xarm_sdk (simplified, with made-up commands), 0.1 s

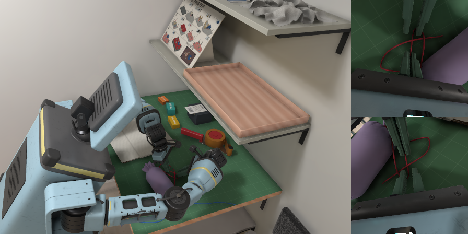R 548 -27 852, -58 44 -69, 60 80 -1, 15. L 496 11 857, 23 -21 -95, -66 -75 0, 2. Base. Camera 108 -903 1861, 33 75 -58, 93 -36 7
right.set_servo_cartesian([547.8, -26.9, 852.0, -179.4, -46.7, 142.4])
right.set_gripper_position(114)
left.set_servo_cartesian([496.3, 10.7, 857.3, 179.9, -18.2, -41.3])
left.set_gripper_position(18)
base.move(0.0, 0.0, 0.0)

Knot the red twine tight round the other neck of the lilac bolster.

right.set_servo_cartesian([554.2, -52.2, 870.5, -177.8, -37.7, 132.5])
right.set_gripper_position(168)
left.set_servo_cartesian([498.5, 13.7, 858.2, 175.8, -20.0, -42.5])
left.set_gripper_position(31)
base.move(0.0, 0.1, 0.0)
